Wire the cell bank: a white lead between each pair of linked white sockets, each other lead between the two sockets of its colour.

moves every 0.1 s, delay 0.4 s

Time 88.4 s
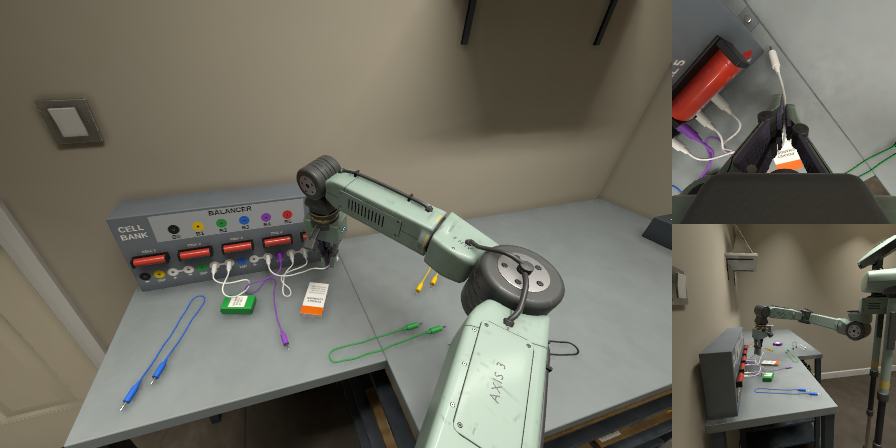C531 R501612390508599515586500450002e561567320

R498517503498514502500
R498516502499512502500
R498513501499509502516
R499507501499505501500
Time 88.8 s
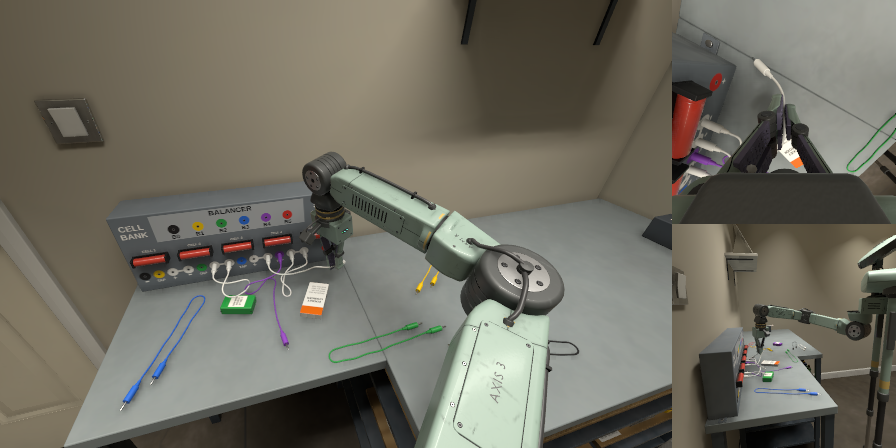C531 R504614389509599508565500424002e560567320

hold
hold
hold
hold
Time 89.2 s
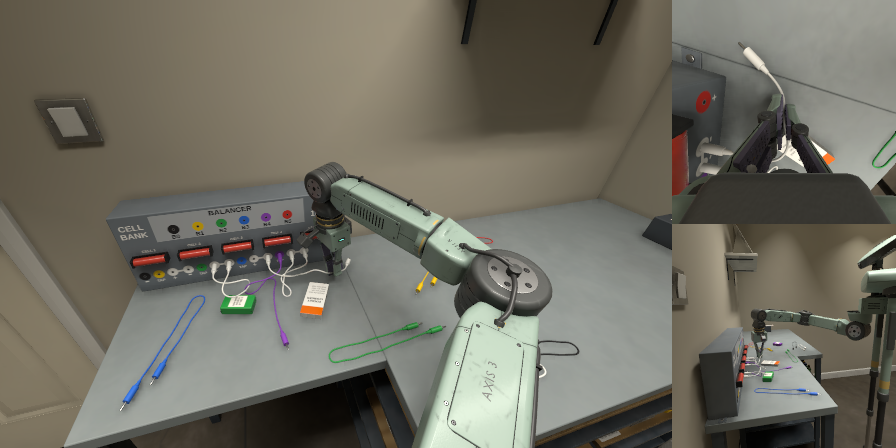C531 R504619390508600505553500415004e559570321

R500499500500500500504
R500494500
R501487501501500500520
R507482505501499500500
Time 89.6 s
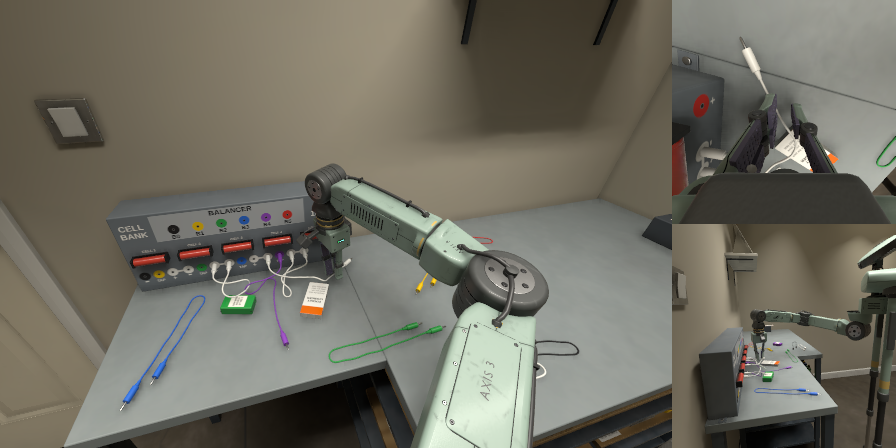C531 R503620390508600504551500414018e559571321

R515480510500497500500
R522486515500496500500e500491498
R525493517500495500500
R521498514500496500500
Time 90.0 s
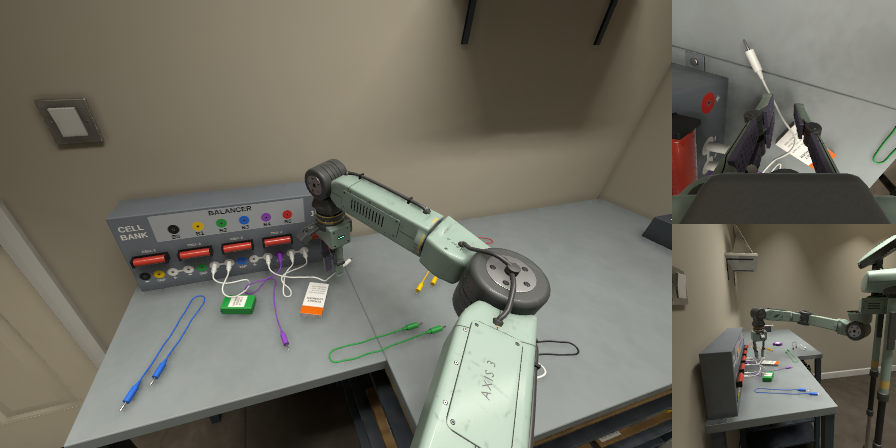C531 R504616391508600505552500414029e559570321

R514499510500497500500
R508499506
hold
R500500500
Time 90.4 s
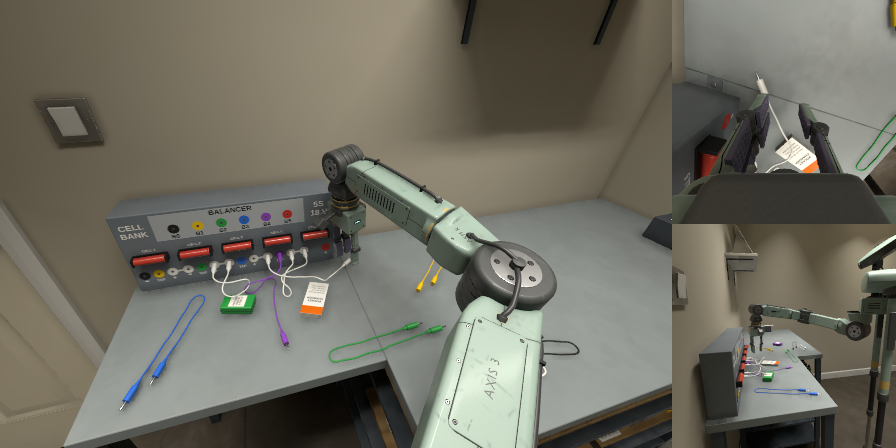C531 R514611397507600505557500418038e559567320

hold
hold
R498500501501497501484
R496501503501493502500
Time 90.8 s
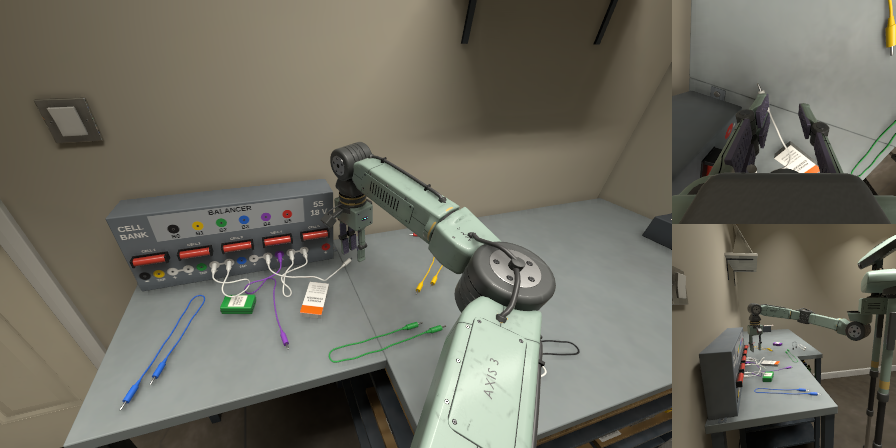C531 R516611399507600505558500419038e559567321

R493501505502489504500
R491502507502487505500
R490502507502485505500
R490501507502485505500e499504502
